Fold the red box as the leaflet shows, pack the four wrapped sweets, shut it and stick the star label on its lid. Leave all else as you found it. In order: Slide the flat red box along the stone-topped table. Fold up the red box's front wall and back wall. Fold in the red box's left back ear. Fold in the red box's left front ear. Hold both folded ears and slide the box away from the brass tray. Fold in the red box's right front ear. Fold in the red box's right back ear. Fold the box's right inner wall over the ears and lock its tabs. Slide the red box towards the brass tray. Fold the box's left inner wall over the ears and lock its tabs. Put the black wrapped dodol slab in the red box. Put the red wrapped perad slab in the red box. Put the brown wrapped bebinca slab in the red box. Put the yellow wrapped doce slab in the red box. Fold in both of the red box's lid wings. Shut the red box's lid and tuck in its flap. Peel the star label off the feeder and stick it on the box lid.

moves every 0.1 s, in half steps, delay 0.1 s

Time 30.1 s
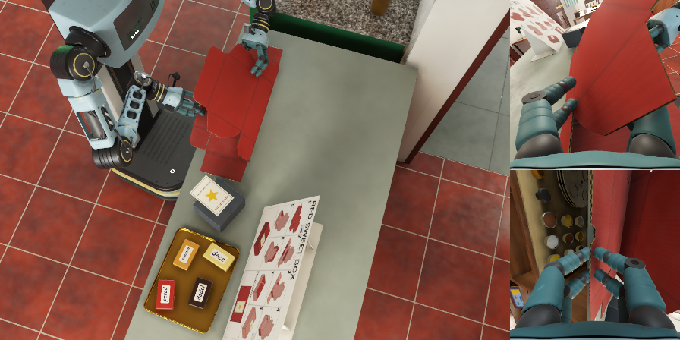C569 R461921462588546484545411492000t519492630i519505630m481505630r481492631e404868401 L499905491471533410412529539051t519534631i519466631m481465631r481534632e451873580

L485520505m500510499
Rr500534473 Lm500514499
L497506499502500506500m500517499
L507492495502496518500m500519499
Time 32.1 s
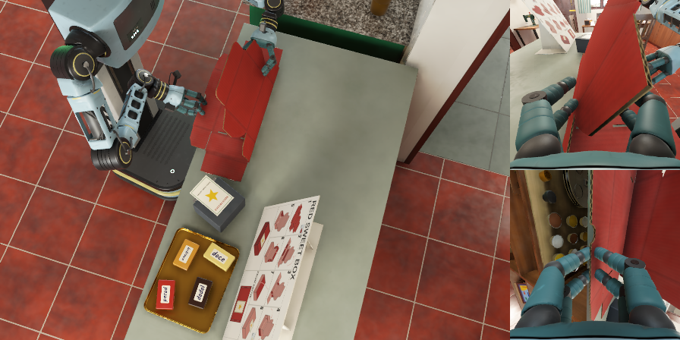C569 R461920463584552485551415490000t519492630i519505630m481506630r481493631e403867399 L506898488471525408405504531051t519534631i519466631m481466631r481534632e457873578

hold
hold
R500496500502500512500 L513492495502494512500m500501500
R502490499505500519500 L526484491502488525500m500502500
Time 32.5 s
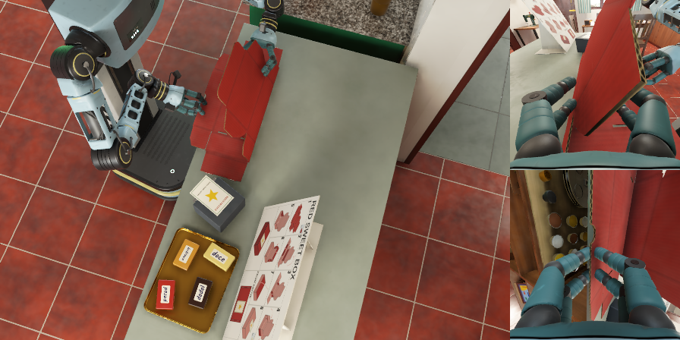C569 R461920463584552485551415490000t519492630i519505630m481506630r481493631e403867399 L506898488471525408405504531051t519534631i519466631m481464631r481534632e456873577

R502486499508500527500t500521488m500476487e511484483 L537478485503486533500
R504486499509502526500e514482485 L539476484504484535500
R504486499510502528500 L537480485505484532500m500503500
R504484499508502527500 L533482486504486530500
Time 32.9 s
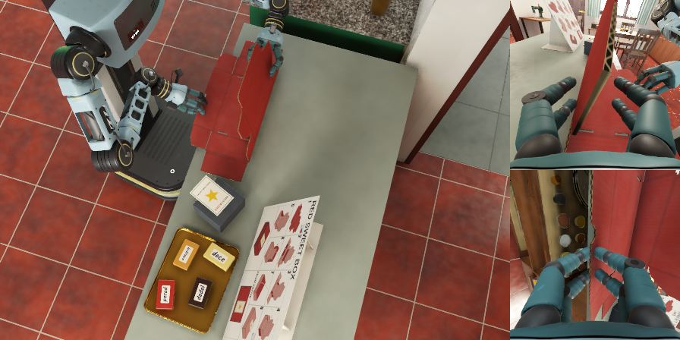C569 R461918462576564488563423486000t519492630i519506630m481506630r481493631e405864397 L512895486474522406404486523051t519534631i519466631m481464631r481534632e460874575

R503486497508500529500 L528486488503488526500m500503500
R507486495508500527500 L526488489502488523500
R507488495508500529500 L523492492500488519500
R509486497510502528500i500480490 L521494493500490519500m500502500
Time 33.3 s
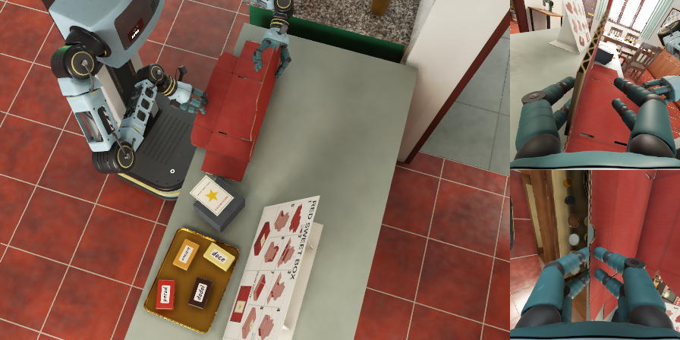C569 R462916462566574490572433483000t519491630i519505630m481506631r481492631e406861395 L517893484477520405406472516051t519534631i519466631m481466631r481534632e463873573

R511484496512502534500 L519496493500490519500
R515482495514502538500 L521496493500490519500
R519480493513502542500e535472490 L521498493500490519500
R523482492516502543500 L521498493500490519500
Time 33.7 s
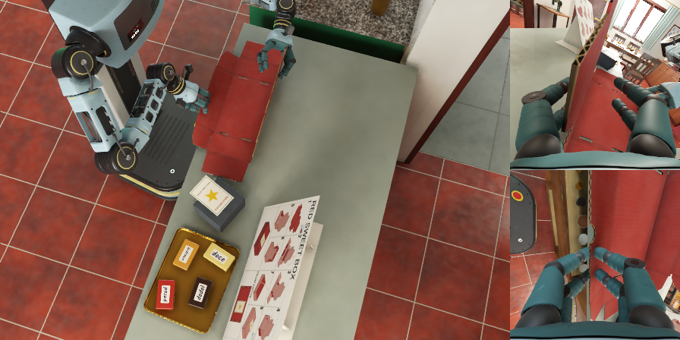C569 R464913461550587496584451479000t519491631i519505630m481506631r481493631e409859393 L521892483481517403409459510051t519534631i519466631m481467631r481534632e464873572

R525484493516502543500 L524498491501488521500
R525486493516502543500 L530498494501486525500t500494500i500506500m500507500r500494500
R525488493516502543500 L543502519502482529500t500488500i500512500m500501500r500488500
R526492491516502543500 L554504549503480533500t500488500i500512500r500487500
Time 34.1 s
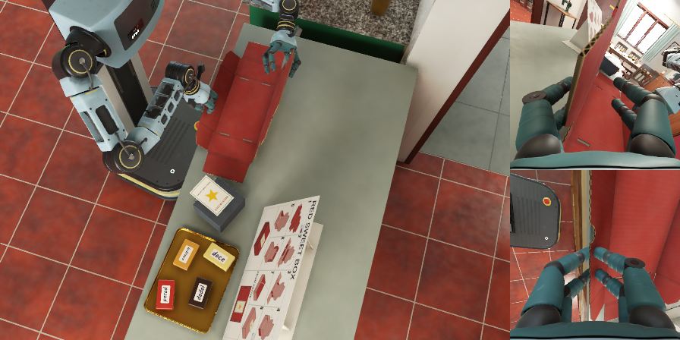C569 R467911460527596503594474475000t519491631i519506630m481506631r481493631e415854392 L526892481486516402415447504046t519531631i519468631m481469631r481532632e466874570

R526494491516502543500 L558506579503484526500t500487500i500513500m500497500r500487500
R526498491516502543500 L552508592t500491500i500510500m500501500r500490500
R528500490515502541500 L538512578502500499500t500494498i500509497m500513498r500491497
R528502490515502541500 L527514552501510485500t500488495i500520492m500527493r500480492
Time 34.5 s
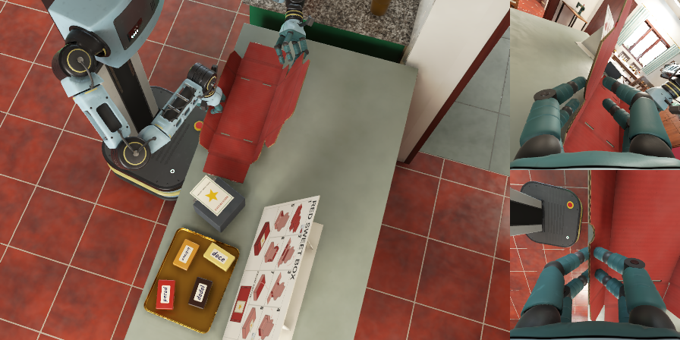C569 R471909459503599511597500474000t519491631i519505630m481506630r481493631e420852394 L536893494492515402423436497018t519517631i519482632m481469631r481518632e469871572

R528506488514504544500 L516514526501518472500t500481491i500529485m500537487r500471485
R526508489513504542500t500522487i500482491m500477488 L511512513500522466500t500499502i500500502m500500501r500500502
R518510491509502531500 L506510506501524461500t500505504m500496504r500509505
Rt500520489i500474482m500472482r500530480 L506510504500526460500t500506503i500493504m500494504r500508505
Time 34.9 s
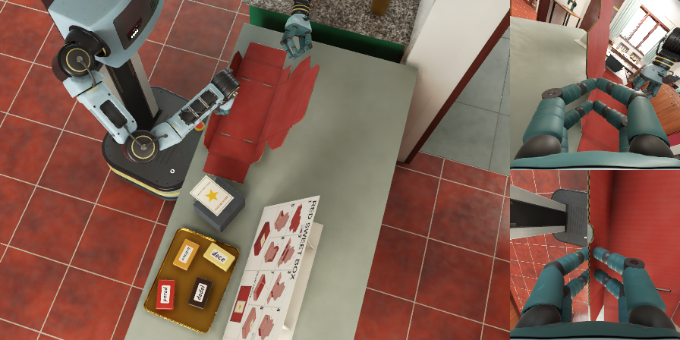C569 R475907458480596518593525474000t519491631i519504630m481505630r481492631e427851398 L539896500485517403414449504000t519509629i519494628m481489628r481505627e474869571

R501514497502502506500 L506508504500526460500t500503501i500495502m500501502r500506502
L506510504500526460500t500501500m500502501
Ri500476485m500474484 L505510502501526461500
L505512502503526461500
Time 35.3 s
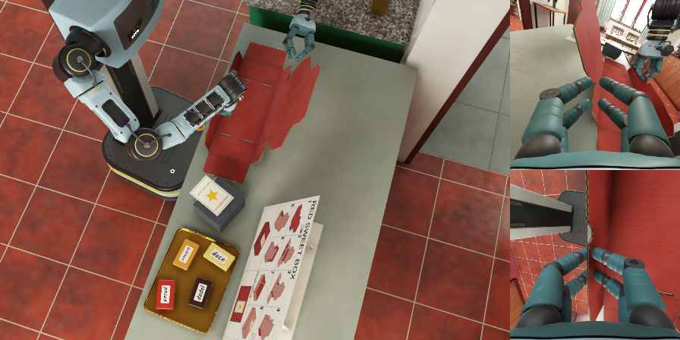C569 R476908458476595520592529474000t518490631i519503628m481504629r481491631e429851400 L540898500476521405407468516009t519513631i519488631m481486631r481512631e480867567

L505512502503526461500
L505512502501524461500
L507512502500524460500
Rt500522488i500478486m500475485r500532479 L505512502500526460500
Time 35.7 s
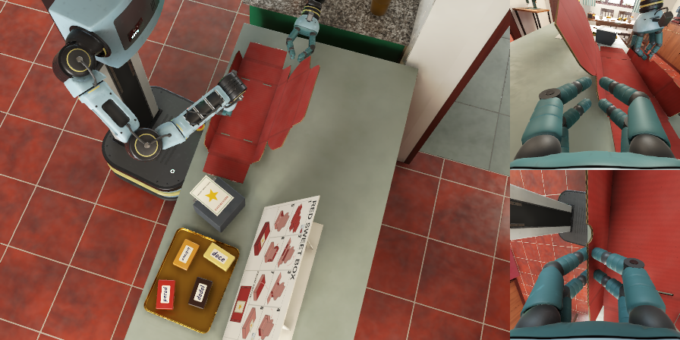C569 R476908458476595520592529474000t518490631i519503628m481504629r481491631e429851400 L541900501467529410406493532009t519513631i519488631m481487631r481513631e486863564

L505512502500526460500
L505512502501526461500
L506512500501524461500
L504510501501524461500
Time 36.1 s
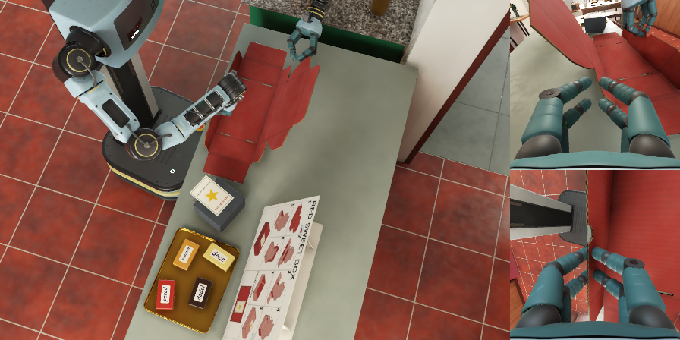C569 R476908458476595520592529474000t518490631i519503628m481504629r481491631e429851400 L541902502462536415411512545009t519513631i519488631m481487631r481513631e490860560

L504512501501524461500
L505512502502526459500
L505512502500526460500
L505512502500526460500
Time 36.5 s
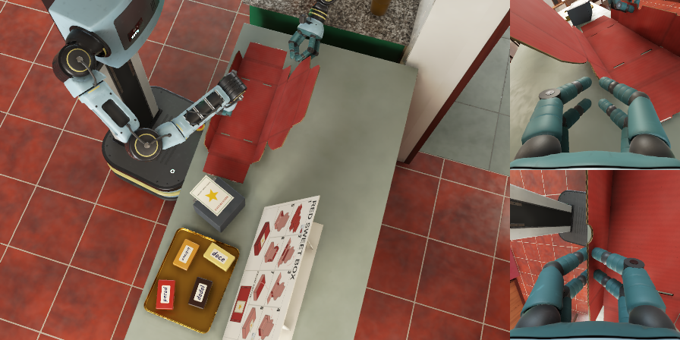C569 R476908458476595520592529474000t518490631i519503628m481504629r481491631e429851400 L543905502460547422426533558009t519513631i519488631m481487631r481513631e492858559

L503512503501524461500
L503512501501524461500
L503512501501524461500
L503512501501526461500
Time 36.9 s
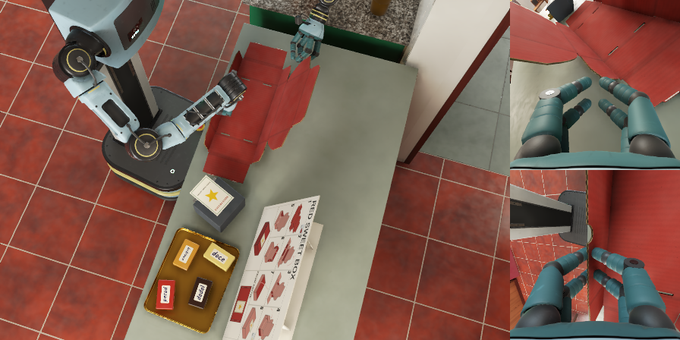C569 R476908458476595520592529474000t518490631i519503628m481504629r481491631e429851400 L543908503461557428445549568009t519513631i519488631m481487631r481513631e493857559

L504512501500526460500
L504512501500526460500
L503512501500526460500
Ri500479487m500476486r500532478 L503512503501524461500
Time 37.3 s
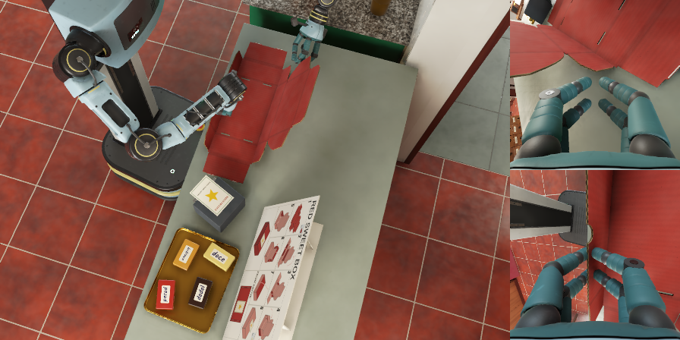C569 R476908458476595520592529474000t518490631i519503628m481504629r481491631e429851400 L544910503464566434469559575009t519513631i519488631m481487631r481513631e492858560

L503512503501524461500
L503512501501524461500
L503512501500526460500e491502522
L503512501500526460500
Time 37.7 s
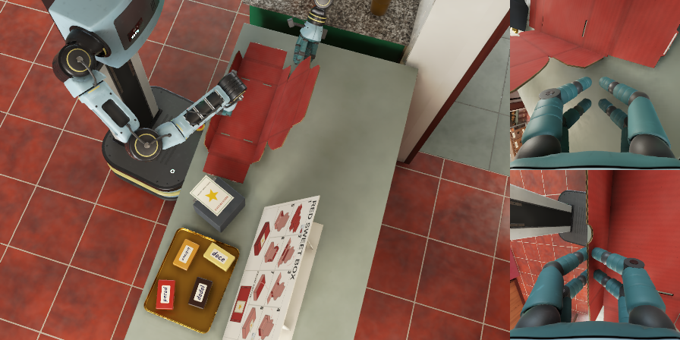C569 R476908458476595520592529474000t518490631i519503628m481504629r481491631e429851400 L545912504471574439494563578009t519513631i519488631m481487631r481513631e490859563

L503512503500526460500
L503512501500524464500
L503510501499516475500
hold
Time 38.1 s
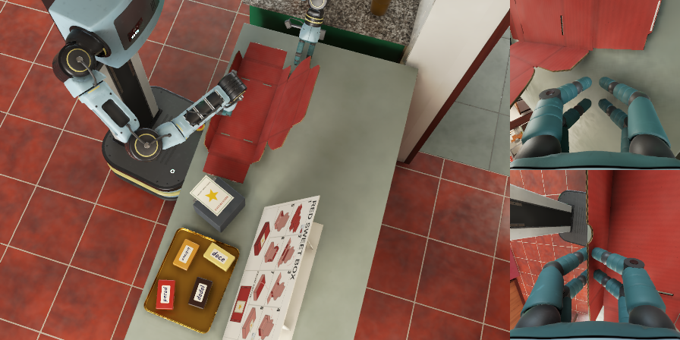C569 R476908458476595520592529474000t518490631i519503628m481504629r481491631e429851400 L546915505479579442518561577009t519513631i519488631m481487631r481513631e489859567

hold
hold
hold
Rt500523487i500479488r500533477 L499498479
L497498461
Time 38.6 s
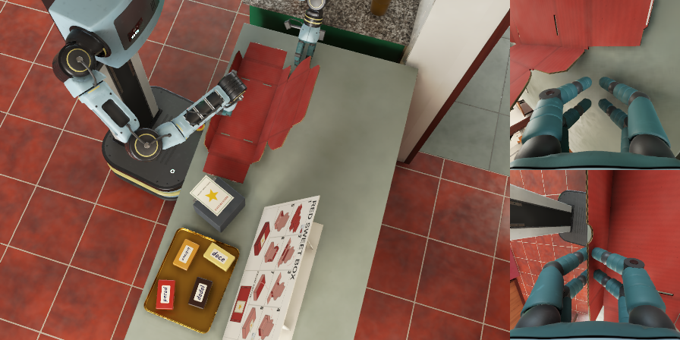C569 R476908458476595520592529474000t518490631i519503628m481504629r481491631e429851400 L546915505481580443524560576009t519513631i519488631m481487631r481513631e488860568

L487498452
L475498460
L452494485
L431488510
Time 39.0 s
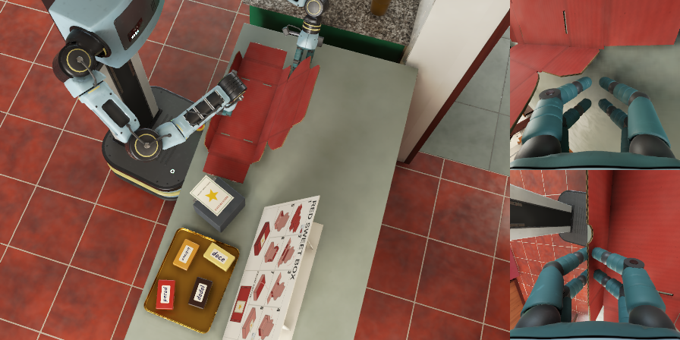C569 R476908458476595520592529474000t518490631i519503629m481504629r481491631e429851400 L544915497482580443524560576009t519513631i519488631m481487631r481513631e488861565

L420480514
L415476501i500499500
R501512497503502508500 L417482481
R503512497504502516500 L419490465
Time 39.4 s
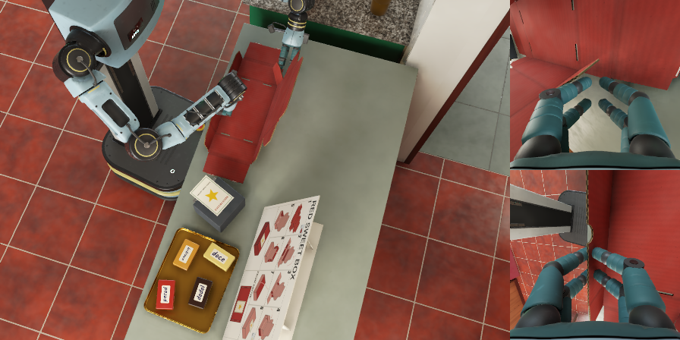C569 R476908458476595520592529474000t518490631i519503629m481504629r481491631e429851400 L531912499482580443524560576009t519513631i519488631m481487631r481513631e481862575

R507512495506502521500i500479488m500477487 L431500455
R507512495506500523500 L442508451i500498501
R505514496506500523500 L457506452
R503514497506502521500 L469502454
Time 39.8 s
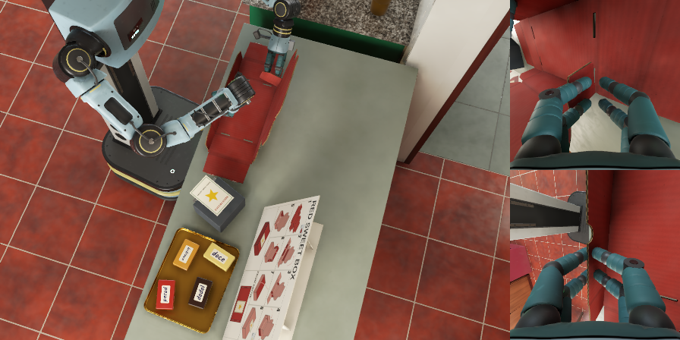C569 R477908457467592523589538475000t518490631i519503629m481504629r481491631e432851403 L521912492482580443524560576009t519513631i519488631m481487631r481513631e477864578

R499512498504502516500 L477498453i500499500
R497512499 L482498449i500501500m500496502
L489502451i500501500m500495502
L495506457m500494502
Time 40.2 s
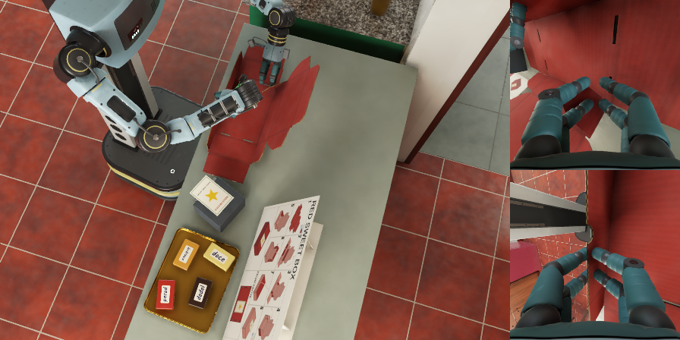C569 R478908457459588525585547476000t518490631i519503629m481504629r481491631e434851406 L516912485481580443523560576011t519513631i519486631m481490630r481513631e476866574

L498506471
Lm500496501
hold
L499498504m500500499
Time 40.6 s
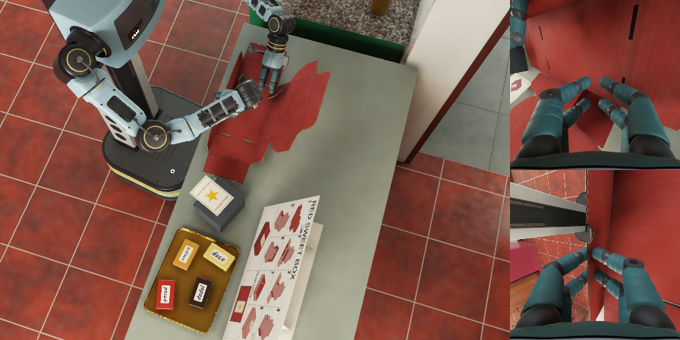C569 R478908457459588525585547476000t518490631i519503629m481504629r481491631e434851406 L516913479481580443523560576010t519513631i519487631m481485632r481513631e477868570

L504496530m500502499
L505494560
L491494582m500502500
L470494587m500502500
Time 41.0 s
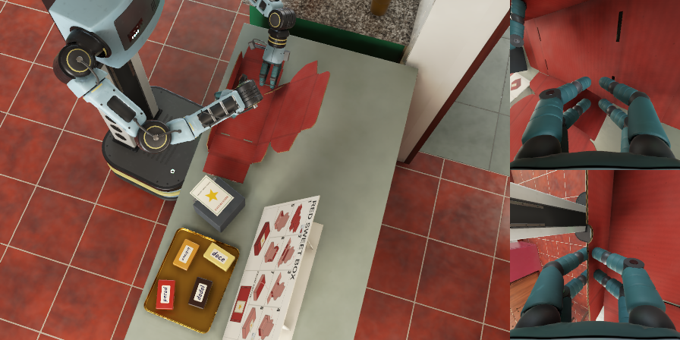C569 R478908457459588525585547476000t518490631i519503629m481504629r481491631e434851406 L517912485482580442523560576010t519513631i519487631m481486631r481513631e477866573

Rt500523486i500480489m500477488r500534476 L450494586m500501500
L439494586
L452496596
L470500604
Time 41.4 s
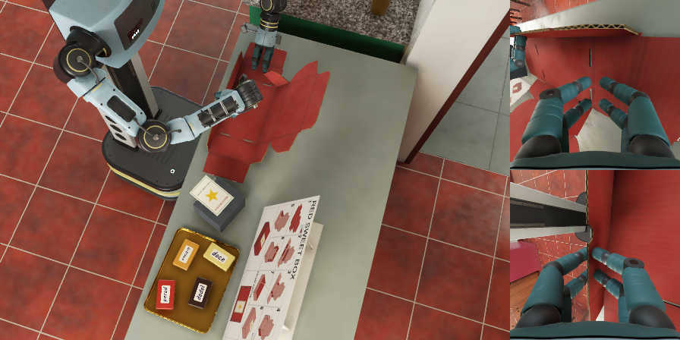C569 R478908457459588525585547476000t518490631i519503629m481504629r481492631e434851406 L509912500482580442523560576010t519513631i519487631m481487631r481513631e470861587

L474502605
L464502596
L440502575
L420500554
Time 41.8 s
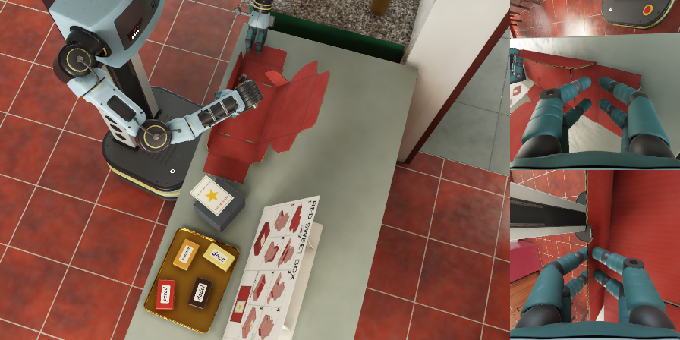C569 R478908457459588525585547476000t518490631i519503629m481504629r481492631e434851406 L504912518482580442523561576010t519513631i519487631m481487631r481513631e463850601

L411500530
L414500508
L434500471
L462500441
